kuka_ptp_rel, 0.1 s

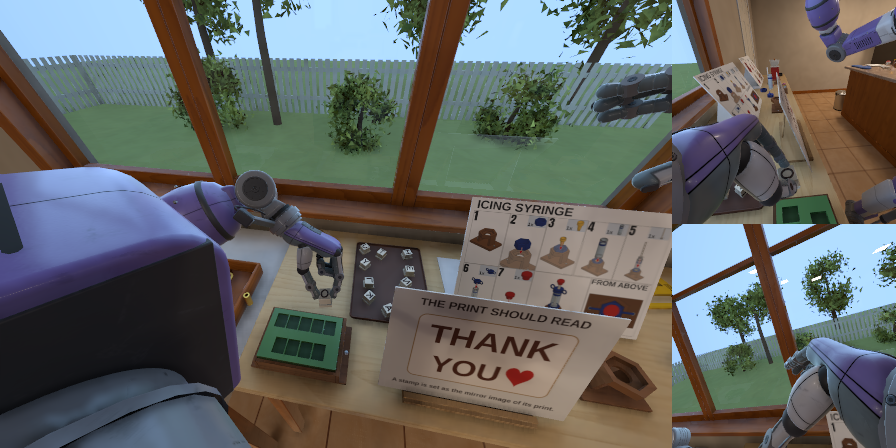R joints 72 39 -21 118 -92 64 -127, 428 -34 492, -11 85 -52, 89 32 33, 96, tips 15 -12 123, 21 106 124, 4 106 125, -13 107 122. L joints -1 63 13 124 110 -74 -18, 274 212 189, -36 -40 -84, -63 77 -9, 7, tips 15 -31 124, 16 -61 125, 7 -45 63, -10 -42 56. Torso joints 515. Base. Camera 99 51 560, 60 46 -65, 61 -79 0

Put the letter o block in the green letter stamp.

L: PTP_REL {A1 -3.05, A2 -0.31, A3 1.61, A4 1.64, A5 -1.11, A6 -1.36, A7 -1.43}
L: GRIP(0.0)
